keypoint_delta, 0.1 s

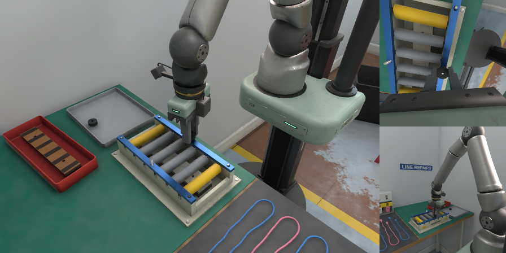R -3 465 527, 0 100 0, 51 0 86, 24. Base. Camera 539, -1 64 77, 100 1 0

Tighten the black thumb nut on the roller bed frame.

R500500499505500529495499474 B500500500
